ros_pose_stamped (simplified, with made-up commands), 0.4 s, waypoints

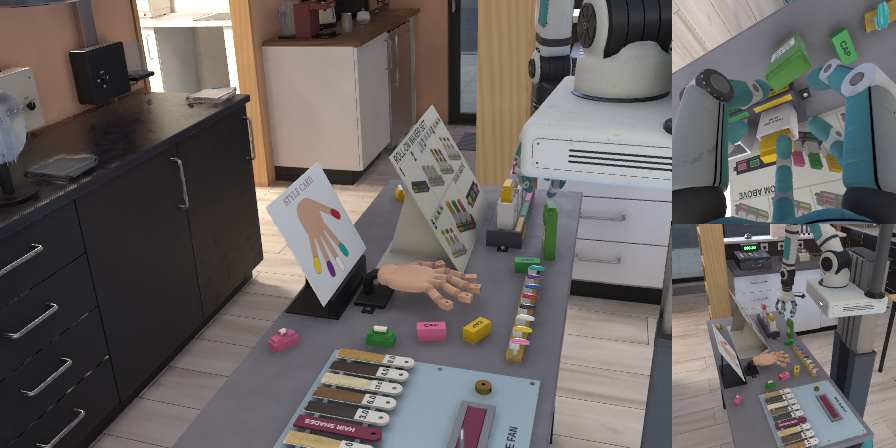R 225 -290 167, 2 -4 -100, 96 28 1, 53, tips 0 -35 146, 44 -14 147, 20 28 147, -20 28 146, -45 -15 146. Base. Camera -51 1180 725, 43 -81 -40, -89 -45 -6
pose: {position: {x: 0.2251, y: -0.2902, z: 0.1673}, orientation: {x: 0.599, y: 0.801, z: -0.008, w: 0.021}}
gripper: {position: 0.0531}
thumb: {thumb_x: 0.0000, thumb_y: -0.0347, thumb_z: 0.1463}
index: {index_x: 0.0440, index_y: -0.0142, index_z: 0.1469}
middle: {middle_x: 0.0203, middle_y: 0.0276, middle_z: 0.1465}
ring: {ring_x: -0.0204, ring_y: 0.0281, ring_z: 0.1463}
little: {little_x: -0.0446, little_y: -0.0147, little_z: 0.1463}
base: {forward: 0.0000, left: 0.0000, turn_left: 0.000}

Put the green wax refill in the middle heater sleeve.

pose: {position: {x: 0.2053, y: -0.2796, z: 0.1525}, orientation: {x: 0.585, y: 0.811, z: 0.002, w: 0.001}}
gripper: {position: 0.0535}
thumb: {thumb_x: 0.0000, thumb_y: -0.0355, thumb_z: 0.1472}
index: {index_x: 0.0444, index_y: -0.0143, index_z: 0.1470}
middle: {middle_x: 0.0205, middle_y: 0.0277, middle_z: 0.1463}
ring: {ring_x: -0.0207, ring_y: 0.0280, ring_z: 0.1460}
little: {little_x: -0.0442, little_y: -0.0144, little_z: 0.1460}
base: {forward: -0.0001, left: -0.0001, turn_left: 0.000}
